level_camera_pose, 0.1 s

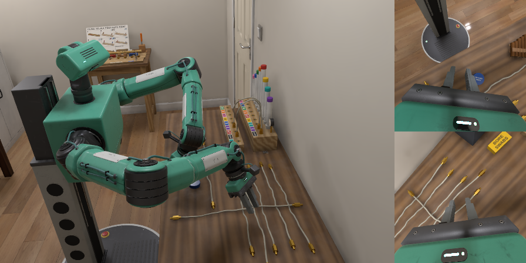R 140 785 858, 38 88 -27, -59 0 -81, 26. L -137 781 1095, -40 87 28, 58 0 81, 26. Base. Camera 921, -3 49 87, 100 6 0
R535696465538588473441500419026 L466695524460587528558500581026 B500500500

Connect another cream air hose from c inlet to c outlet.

R549699473548585480459501409026 L466698515450584520539501592026
